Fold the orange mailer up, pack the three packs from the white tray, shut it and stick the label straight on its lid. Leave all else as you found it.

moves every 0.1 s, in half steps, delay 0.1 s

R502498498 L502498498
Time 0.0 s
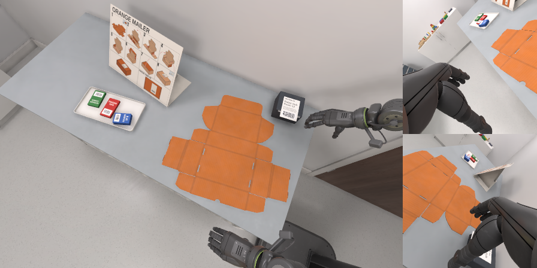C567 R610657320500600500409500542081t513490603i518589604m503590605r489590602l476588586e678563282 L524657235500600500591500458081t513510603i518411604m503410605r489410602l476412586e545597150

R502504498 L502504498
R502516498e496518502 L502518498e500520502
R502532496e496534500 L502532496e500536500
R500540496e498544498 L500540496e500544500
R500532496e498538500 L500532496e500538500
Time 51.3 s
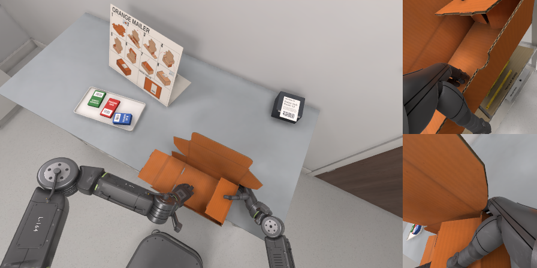C567 R531697277406513531533543584081t515490603i518588605m504589605r490588603l478591583e562673170 L486708265486598488429482432081t513507603i518411604m503410605r489410602l476412586e404643276

Rt497503500l496495504
Rl496495503 Lm503494501
Rt496503500l495497502 Lt500499500
Rl496496503
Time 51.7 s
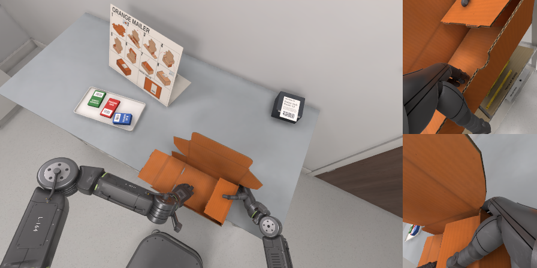C567 R531698278406514531534543584081t515491603i518588605m504589605r490590602l478590584e562673170 L486707265486598488429482432081t513507603i518411604m503410605r489410602l476412586e404643276

Rl495497502 Lm503493500
Rt495503501l496493504
hold
Rt494505501l496491505 Lt501500500
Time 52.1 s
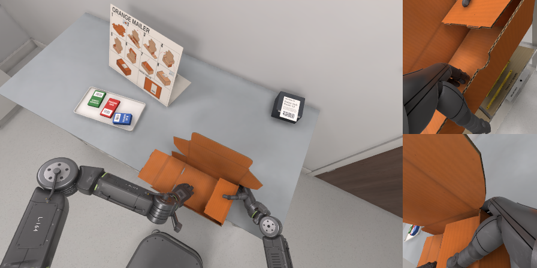C567 R531698278406514531534542584081t515489602i518588605m504589605r490590602l477590585e562673170 L486707265487598488429482432081t513506603i518411604m503411606r489410602l476412586e404643276

hold
Lm502492499
Rt495505500 Lm502491498
hold
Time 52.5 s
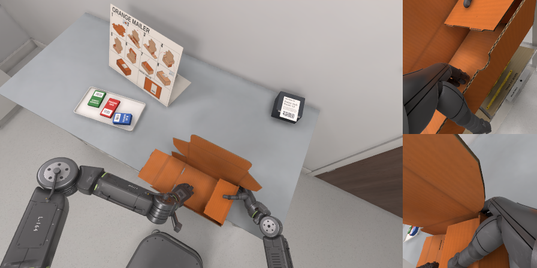C567 R531698278406514531534542584081t513490603i518588605m504589605r490590602l476587587e562673170 L486707265487598488429482432081t514507603i518411604m503412606r489410602l476412586e404643276

hold
Rl497496502 Lm502491499
Rt496503501
Lm502490499
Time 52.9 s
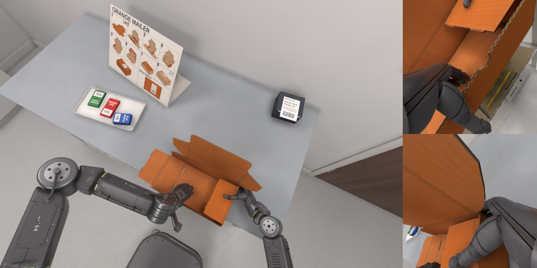C567 R531698278406514531534542584081t512492603i518588605m504589605r490590602l476587587e562673170 L486708265487598488429482432081t514507603i518411604m503411605r489410602l476412586e404643276

Rl497497501 L498512498
Rt496503500 L497478492
L497432482t499500500e507446508
L504388470496502502500m502493499e519396511
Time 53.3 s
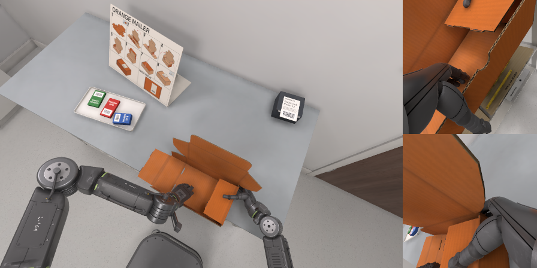C567 R531698278406514531534543584081t513490603i518588605m504589605r490590602l476584588e562673170 L486707265486598487429481432081t514507603i518411604m505404605r489410602l476412586e404641276

Rt496504500l497499500 L513360457t499502501m499505501e531356508
L544380443t500504500m498508501e570354499
L580420436t500503500m498508501e611390488
Rt496503501l499502499 L598466437498502502500e625440483
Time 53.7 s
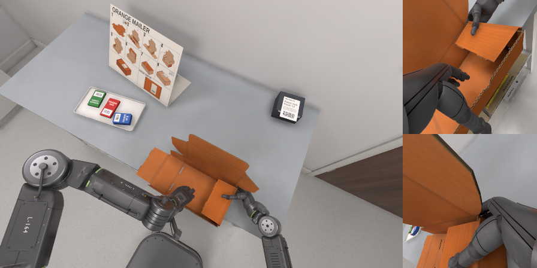C567 R530698278406513531534543584081t513492603i518588605m504589605r490590602l475582589e562673170 L489688258486598486429480433081t513509603i518411604m504408605r489410602l476412586e413620276

Rl499503498 L595502445e619480480
Rt496504501l500504498 L570526461e587508484
Rt495504500l501504497 L541540477e555524490
Rl500504497 L519538489
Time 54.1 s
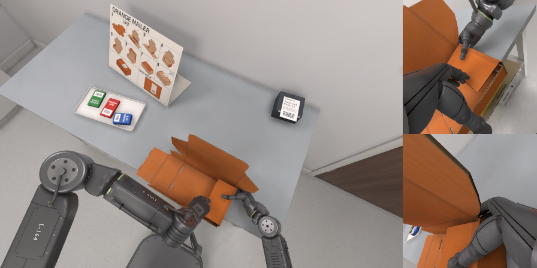C567 R530698278406513531534544583081t513491603i518588605m504589605r490590602l475584588e562673170 L503687250484598486428479433081t513510603i518411604m503410605r489410602l476412586e429619274

Rl501504497
hold
Rt498502501
Lm501499500
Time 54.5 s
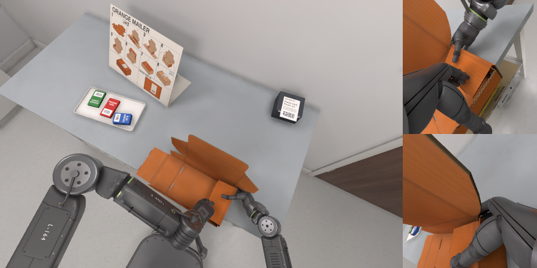C567 R530698278406513531534544583081t511493603i518588605m504589605r490590602l477585587e562673170 L505691249485598486428479433081t513510603i518411604m503411605r489410602l476412586e430621274

Rt499502501
Rt499502500l500502499
Rt499501500 Lm502499500
Rt499501500
Rt499501500 Lm502498500
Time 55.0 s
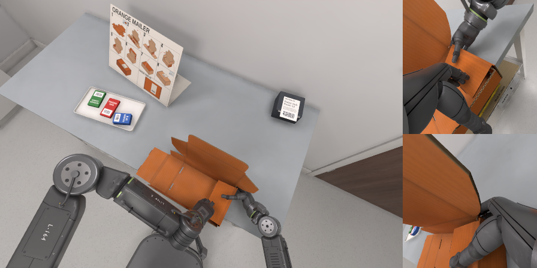C567 R530698278406513531534544583081t512492603i518588605m504589605r490590602l477587586e562673170 L505691249485598486428480433081t513510603i517411604m503411605r489410602l476412586e430621274

hold
Rt499501500 Li501500500
Rt499501500
hold
Lm501498499
Rt499501500
hold
Lm500499500
Lm499501500
Lm499501501
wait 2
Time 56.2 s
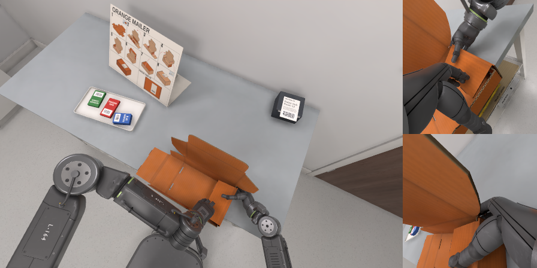C567 R530698278406513531534544583081t513493603i518588605m504589605r490590602l477588586e562673170 L505691249485598486428480433081t513510603i518411604m504410605r489410602l476412586e430621274

hold
Lm500501500
hold
hold
Lm499501500
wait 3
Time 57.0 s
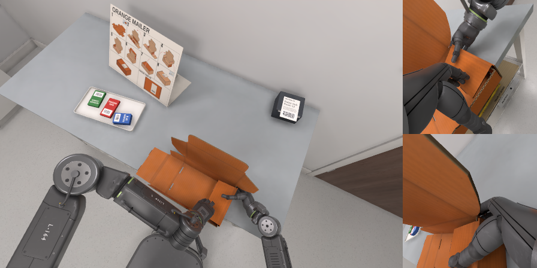C567 R530698278406513531534544583081t513493603i518588605m504589605r490590602l477588586e561673170 L505691249485598486428480433081t513510603i518411604m504411605r489410602l476412586e430621274

Lm501500500
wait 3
Rt498501500
hold
hold
Li501501500
hold
Li501502500
Li501503501
Li500505501
Li500507502
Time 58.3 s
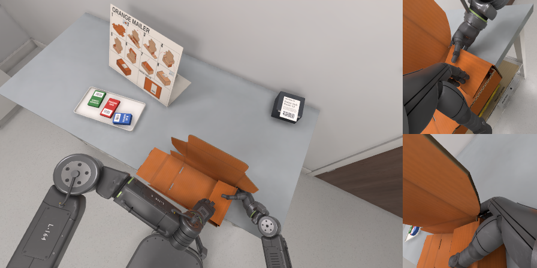C567 R530698278406513531534544583081t513493603i518588605m504589605r490590602l477588586e561673170 L505691249485598486428480433081t513510603i518412604m504411605r489410602l476412586e430621274

Li500508502
Li500508503
Li500508502
hold
Li501504501
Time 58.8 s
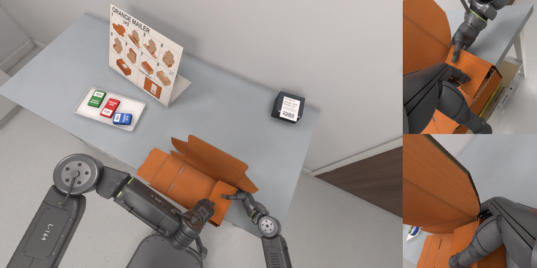C567 R530698278406513531534544583081t513493603i518588605m504589605r490590602l477588586e562673170 L505691249485598486428480433081t513510603i517418606m504411605r489410602l476412586e430621274

Li501502500
Li501500500
hold
hold
hold
Li501500500
hold
Li500499500
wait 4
Li501498499
Rt497501500
hold
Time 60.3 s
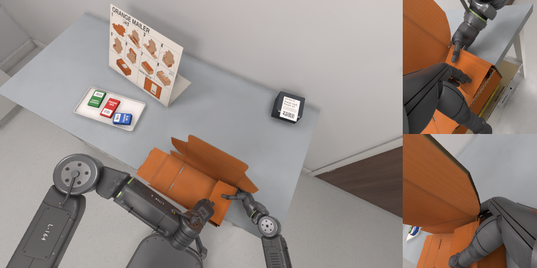C567 R530698278406513531534544583081t513493603i518588605m504589605r490590602l477588586e561673170 L505691249485598486428480433081t513510603i517419606m504411605r489410602l476412586e430621274

Li501498500
hold
Rt498501500
hold
Li500499500
hold
Li500498499
